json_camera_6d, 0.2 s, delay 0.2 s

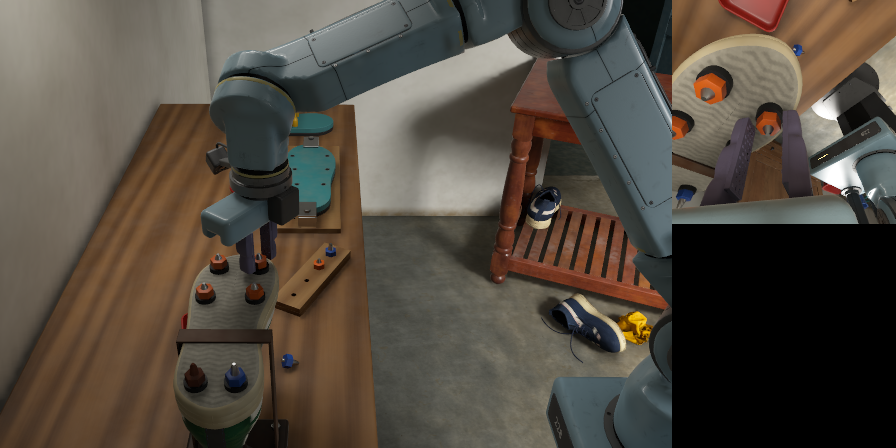R -85 31 812, -1 83 55, 60 -44 67, 26. Camera 681, 1 -83 -55
{"arm": {"position": [-0.085, 0.031, 0.812], "rotation": [-0.800, -0.337, 0.497, 0.600, -0.437, 0.670], "gripper": 0.026}}

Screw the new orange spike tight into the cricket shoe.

{"arm": {"position": [-0.086, 0.031, 0.813], "rotation": [-0.868, -0.281, 0.409, 0.496, -0.475, 0.727], "gripper": 0.026}}
